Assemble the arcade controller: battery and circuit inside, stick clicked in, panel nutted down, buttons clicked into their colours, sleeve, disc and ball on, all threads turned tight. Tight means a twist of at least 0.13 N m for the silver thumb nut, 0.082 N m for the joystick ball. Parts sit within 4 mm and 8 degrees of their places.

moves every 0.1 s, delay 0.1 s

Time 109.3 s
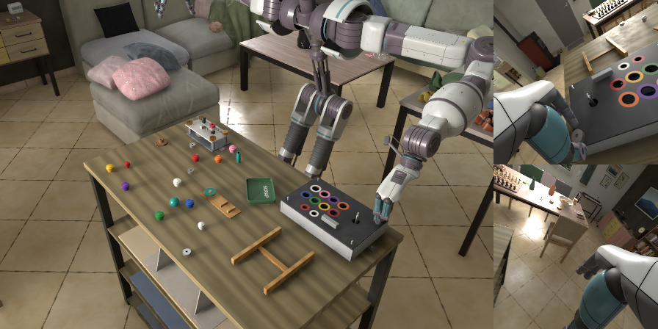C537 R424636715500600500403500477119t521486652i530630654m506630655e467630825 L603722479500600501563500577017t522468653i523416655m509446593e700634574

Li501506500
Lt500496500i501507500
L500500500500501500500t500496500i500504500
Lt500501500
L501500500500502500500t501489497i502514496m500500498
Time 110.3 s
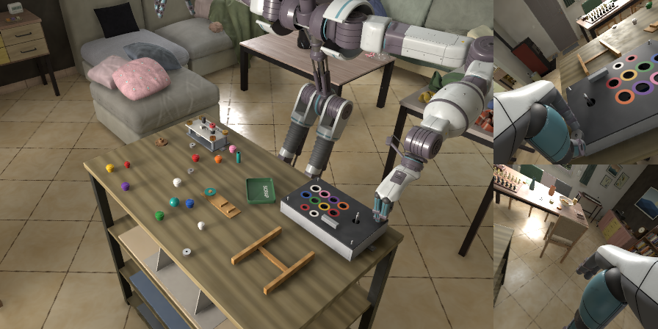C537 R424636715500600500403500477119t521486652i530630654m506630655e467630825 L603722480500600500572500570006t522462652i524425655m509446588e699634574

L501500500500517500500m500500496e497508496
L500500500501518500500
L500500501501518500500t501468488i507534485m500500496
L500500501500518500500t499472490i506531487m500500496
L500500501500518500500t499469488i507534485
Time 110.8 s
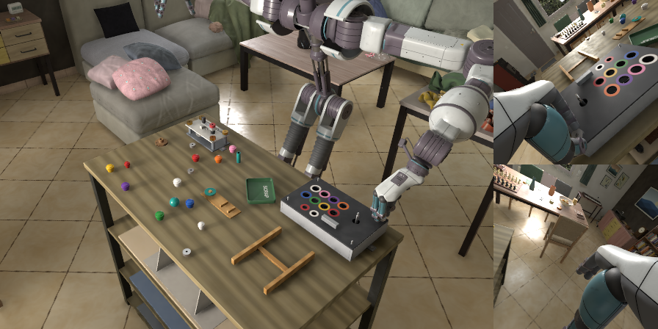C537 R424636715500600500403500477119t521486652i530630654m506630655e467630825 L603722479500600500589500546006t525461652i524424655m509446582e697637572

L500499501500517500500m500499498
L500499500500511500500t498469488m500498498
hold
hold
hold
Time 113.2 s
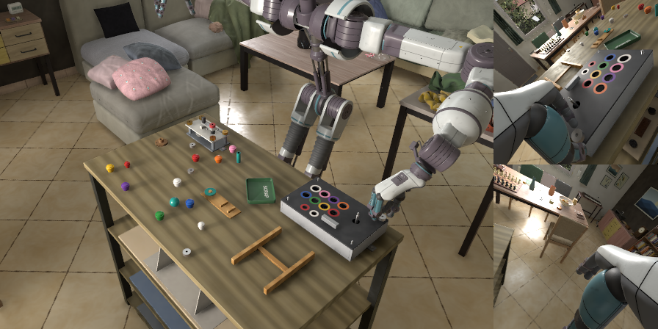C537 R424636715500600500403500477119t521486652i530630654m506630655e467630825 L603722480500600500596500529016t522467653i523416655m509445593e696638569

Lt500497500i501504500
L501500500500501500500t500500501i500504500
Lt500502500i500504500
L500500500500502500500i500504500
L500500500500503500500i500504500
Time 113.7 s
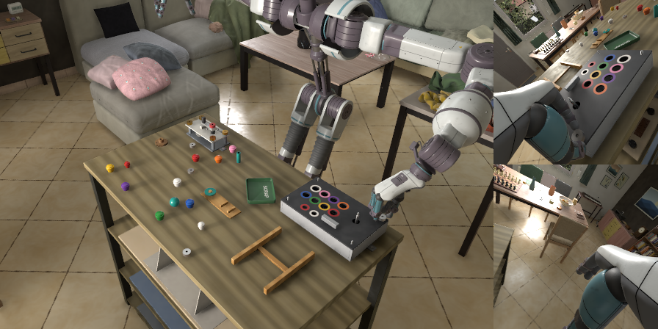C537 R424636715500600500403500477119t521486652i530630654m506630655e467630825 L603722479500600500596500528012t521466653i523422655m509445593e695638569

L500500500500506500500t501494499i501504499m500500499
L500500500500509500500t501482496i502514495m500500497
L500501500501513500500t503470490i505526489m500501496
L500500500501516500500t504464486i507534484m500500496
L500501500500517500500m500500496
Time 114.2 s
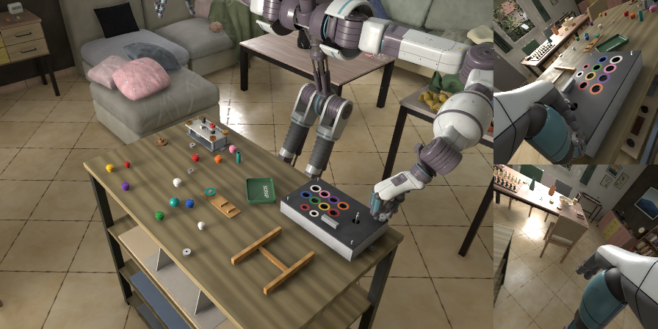C537 R424636715500600500403500477119t521486652i530630654m506630655e467630825 L603722479500600501599500513006t523462652i524424654m509446590e692638566

L500501500500516500500i507534484m500500496
L500502501500513500500m500500496
L500503501501509500500t500470489i506531486m500500496
L501505501501507499500t501475490i505524489m500500496
L501505501501506499500t501474489i505525488m500500496
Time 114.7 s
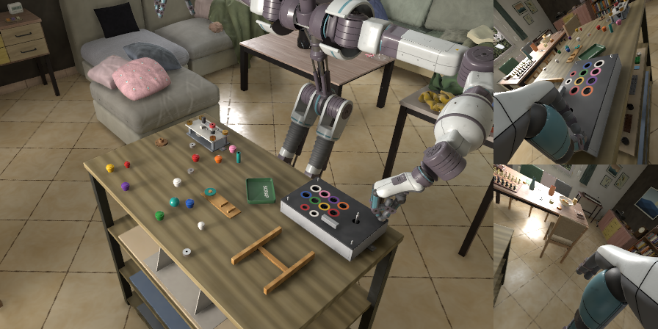C537 R424636715500600500403500477119t521486652i530630654m506630655e467630825 L603720479500600501600500492000t524454651i525431652m509445584e689638562

L500506501500506500500
L500506501500507500500t501473488i505527487m500499497
L501506501500511499500
L501506501501514499500
L501506501501513499500
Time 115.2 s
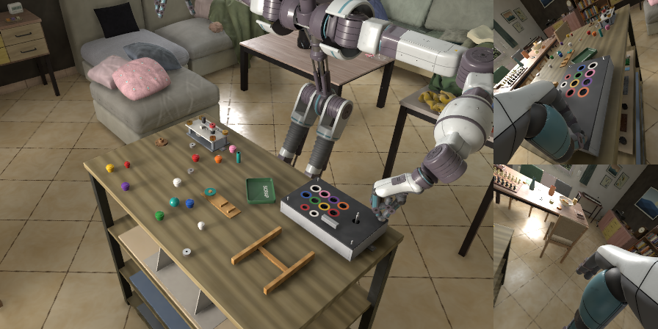C537 R424636715500600500403500477119t521486652i530630654m506630655e467630825 L603720479500600500598500479000t525453651i525431653m509444579e686638558

L501506501501510500500
L501506502500507500500
L501506502500506499500
L501506502500507499500
L501506502501506499500
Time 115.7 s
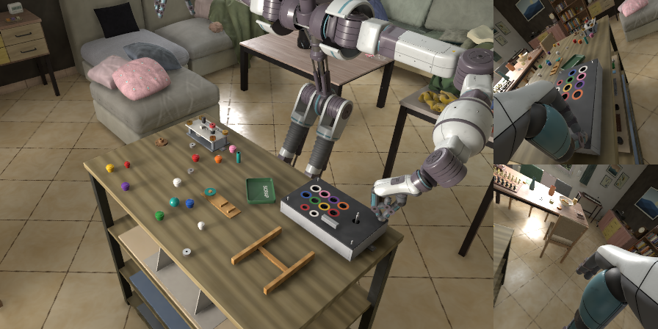C537 R424636715500600500403500477119t521486652i530630654m506630655e467630825 L603720479500600500594500466000t527453651i525431653m509444579e683637556

L502506502501504499500
hold
L502506502
hold
hold
L500500500500500500500
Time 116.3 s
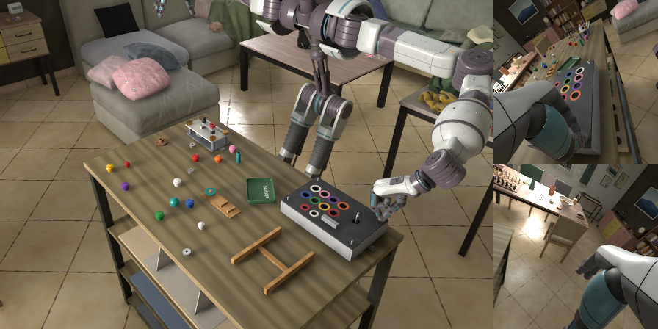C537 R424636715500600500403500477119t521486652i530630654m506630655e467630825 L603720479500600501592500462000t527453651i525431653m509444579e682637555

hold
hold
Lt499473487i505528486
L501501501t499475488i505526487
L502504501t497487495i502513494m500502503
L502505502t495506500i499494500m500501509
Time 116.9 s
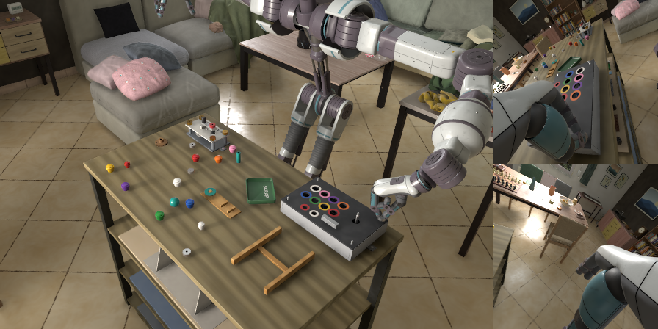C537 R424636715500600500403500477119t521486652i530630654m506630655e467630825 L603720479500600500593500462000t527453651i525431653m509445579e682637555

Lt495515502i498485502
Lt494517503i497483503m500500506
Lt495519503i497482503
Lt496519503i499494500m499500503
Lt497511502i500502500
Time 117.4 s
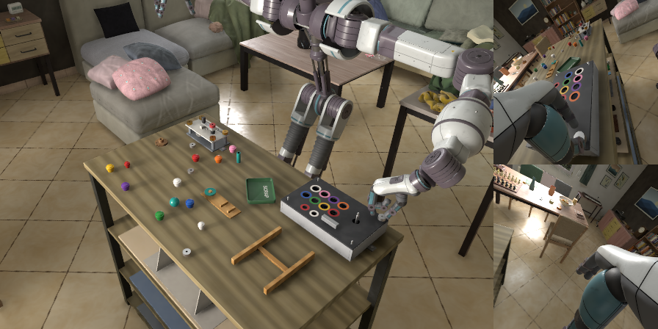C537 R424636716500600500403500477119t521486652i530630654m506630655e467630825 L603721480500600500592500462013t522464652i522414655m509446588e682637555

L500493499t500501500i500501500m500500503
L499482500500499500500t502497500m500500503
L492469500500496500500t502496499
L482462498500493499500
L468466495500491499500
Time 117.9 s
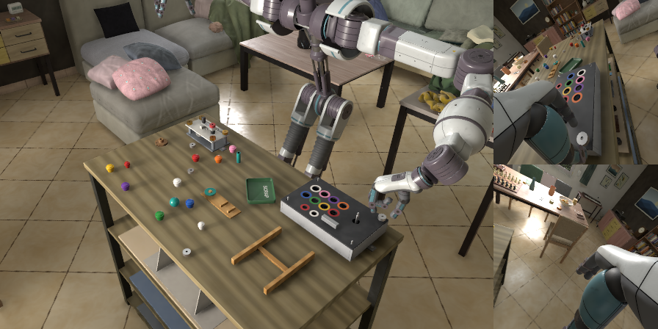C537 R424636715500600500403500477119t521486652i530630654m506630655e467630825 L601713479500600501594500465021t521471653i522413655m509446592e684637557

L455475492500489500500
L446487490501487500500
L443494490500487500500
L442501491500486500500
L443504491499486501500
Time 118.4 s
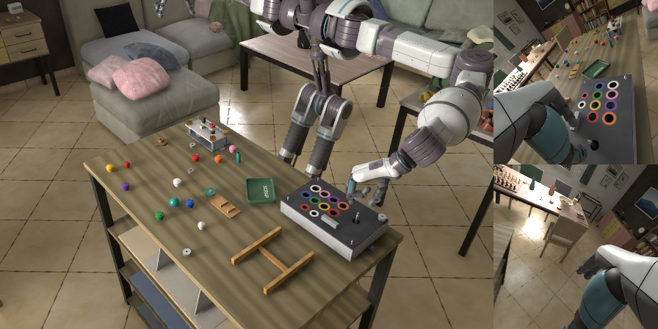C537 R424636715500600500403500477119t521486652i530630654m506630655e467630825 L578704475501600501599499485021t521471653i522413655m508446592e674635549

L443507491499485501500
L443508491499485501500
L443509491499484500500e470497480
L443510490499484500500e468495481
L443509490499483501500e466495481
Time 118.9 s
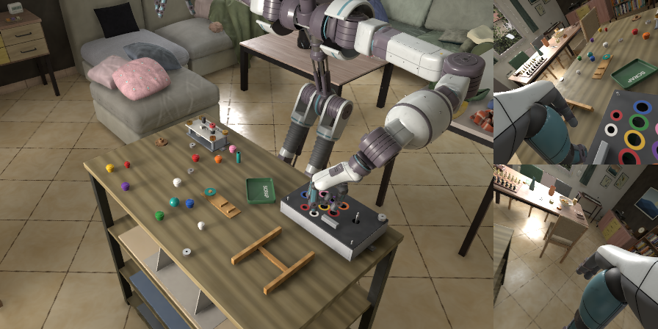C537 R424636715500600500403500477119t521486652i530630654m506630655e467630825 L549708472501600502599499511021t521471653i522413655m508446593e659634539

L444510491499483501500e463496481
L444510491499484500500
L443508490499484500500
L443510490499484500500
L443510490499483500500e452495485
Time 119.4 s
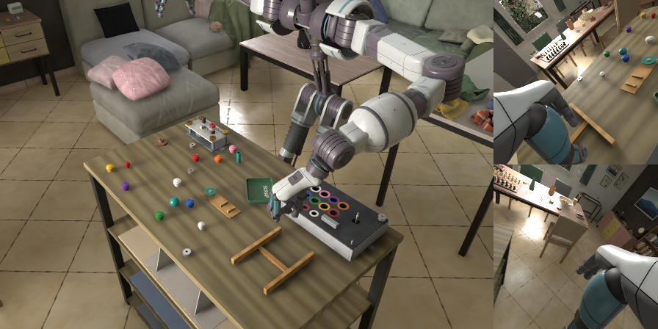C537 R424636715500600500403500477119t521486652i530630654m506630655e467630825 L521712467501600502592499538021t521471653i522413655m508446593e638632530

L443510491499484500500e448493486
L443509490498484500500e445494488
L444509490498484500500e443497490
L443509490499484500500e439498493
L444511490499485500500e438501496
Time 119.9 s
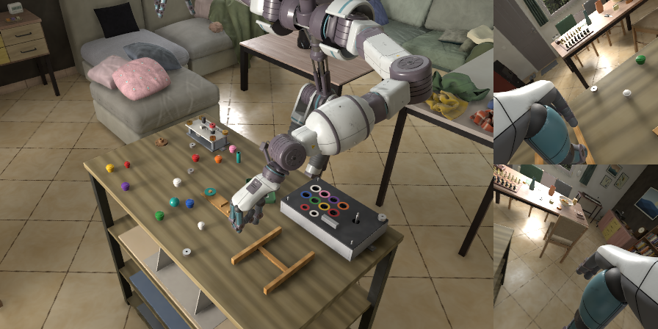C537 R424636715500600500403500477119t521486652i530630654m506630655e467630825 L492716463500600502579499562021t521471653i522413655m508446593e610630525

L443511490498486500500e436503499
L444514490498487500500e434507502
L444515490499487500500e432510506
L449517490499488500500e434514510
L454520491499489499500e438517514
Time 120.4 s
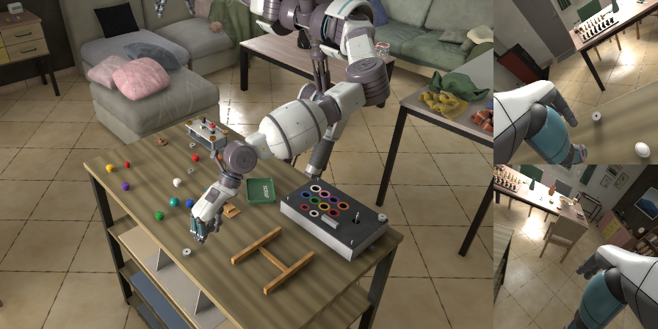C537 R424636715500600500403500477119t521486652i530630654m506630655e467630825 L464722459500600502562499578021t521471653i522413655m508446593e577634528

L468522494498492499500e453517512
L482523497e471516508
L494515497498498500500e488509504
L499506498
hold
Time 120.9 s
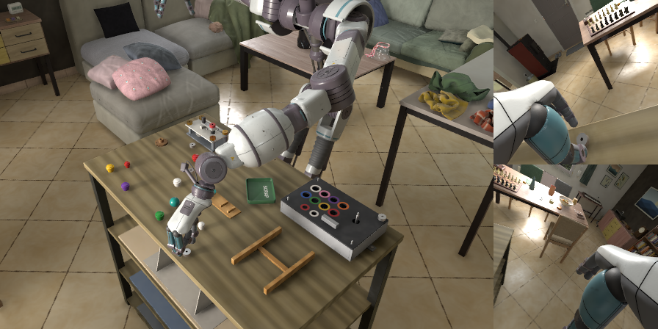C537 R423636715500600500403500477119t521486652i530630654m506630655e467630825 L452731458500600501554499584021t521471653i522413655m508446593e563640532

hold
hold
hold
hold
L500500499
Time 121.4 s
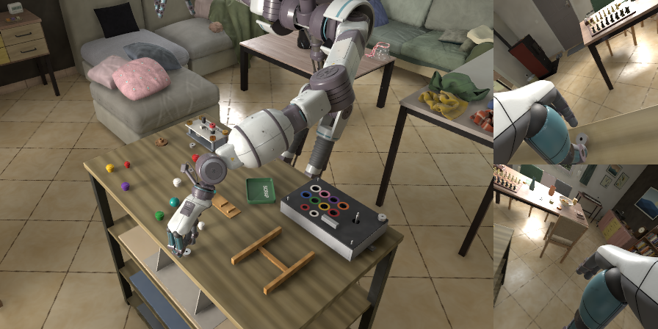C537 R424636715500600500403500477119t521486652i530630654m506630655e467630825 L452731458500600500554500584021t521471653i522413655m508446593e563640532

L500500499
hold
hold
L500501500
L501503501
L501505501
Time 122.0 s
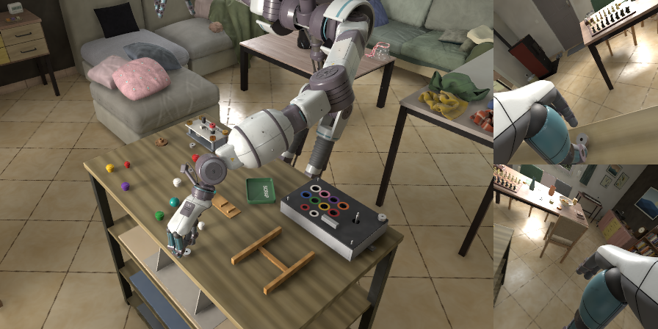C537 R424636715500600500403500477119t521486652i530630654m506630655e467630825 L452732457500600500554500584021t521471653i522413655m508446593e563640532

L501506501
L500506500
L500506500
L500506500
L500506500
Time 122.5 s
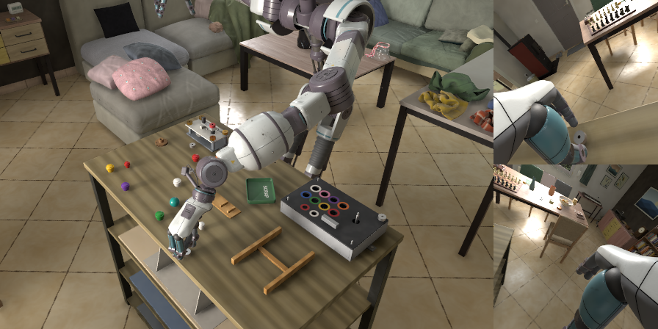C537 R424636715500600500403500477119t521486652i530630654m506630655e467630825 L452734458500600500554500584021t521471653i522413655m508446593e563642532

L500507500
L500507501
L500505500
L500500500
hold
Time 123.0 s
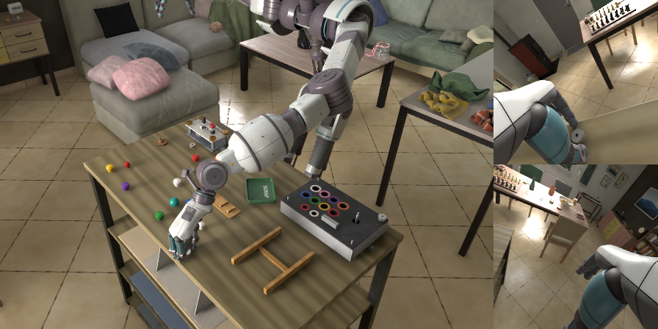C537 R424636715500600500403500477119t521486652i530630654m506630655e467630825 L452736458500600500554500584021t521471653i522413655m508446593e562643532

hold
hold
hold
hold
L500500501500501501500t500498500i500504500
Lt500496500i501506500
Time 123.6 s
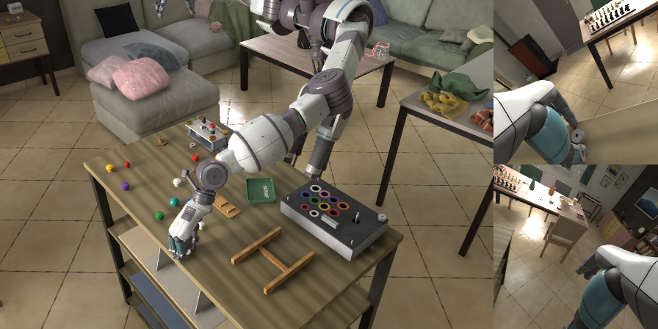C537 R424636715500600500403500477119t521486652i530630654m506630655e467630825 L452736458500600500555500584020t521470653i522414655m508446593e563643532

Lt500496500i501506500
Lt500496500i501507500
Lt500496500i500506500
Li501506500
Lt500496500i501506500
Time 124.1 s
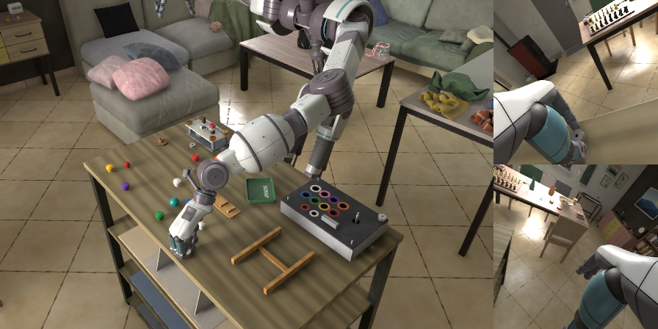C537 R424636715500600500403500477119t521486652i530630654m506630655e467630825 L452736458499600500555500583011t521465653i523422655m508446593e563643532

Li501505498
Lt501493498i501508497m500500497
Lt502488497i502511496m500501496
hold
L501495501t502488497i502511497m500500496
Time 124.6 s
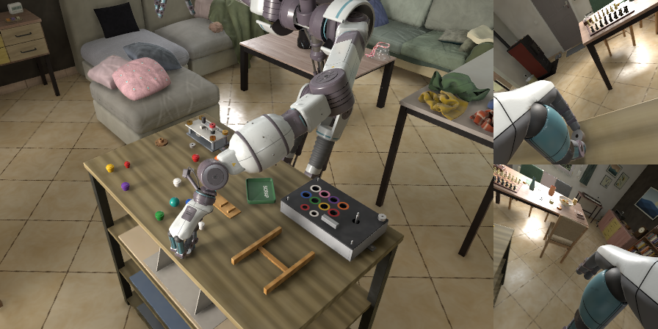C537 R424636715500600500403500477119t521486652i530630654m506630655e467630825 L452736458499600500555500583008t521464653i524425655m508447589e563643532

L502486501m500500496
L511478500m500500496
L526475499500501500500m500500496
L543477499500502500500e549480487
L552481499501503500500m500500496e557481489
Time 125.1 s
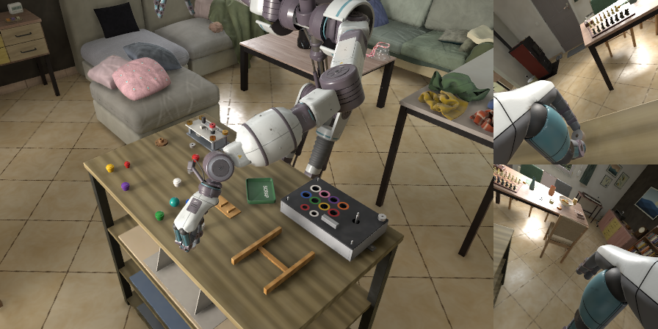C537 R423636715500600500403500477119t521486652i530630654m506630655e467630825 L461727458499600499556501583008t521464653i525425655m509446583e576636528

L556486499501504500500e559485491
L557489499501504500500m500499497e559489494
L557492500501504499500
L556490500501503500500
L557493500501503500500m500499499
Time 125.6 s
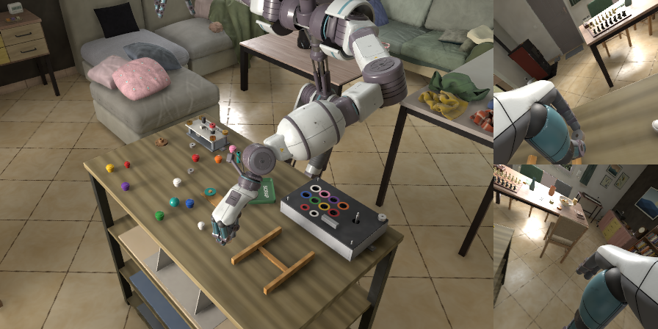C537 R424636715500600500403500477119t521486652i530630654m506630655e467630825 L489721457500600499561501579008t521464653i525425655m509445580e605631525

L558493499501504500500e556497506
L558493499501504500500e553496508
L557493499501504499500
L557493499501504499500
L557493499501504500500
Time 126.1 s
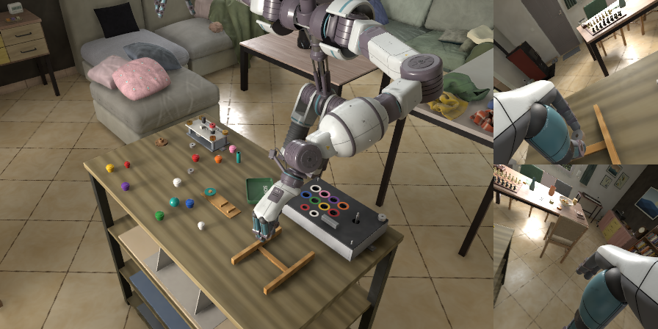C537 R424636715500600500403500477119t521486652i530630654m506630655e467630825 L517717456500600500566500575008t521464653i525425655m509445579e632630529

L557493499501504500500
L557493499500504500500
L556494499500503500500
L557494500501503500500
L556495499501503500500t503489497
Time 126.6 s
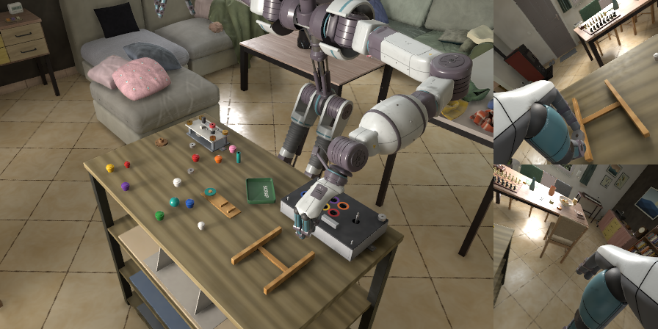C537 R424636715500600500403500477119t521486652i530630654m506630655e467630825 L546714455499600500571501571008t521464653i525425655m509445579e656633538

L557497499501503500500
L554502499500503500500
L551506499500503499500
L540512499
L524515499501501500500
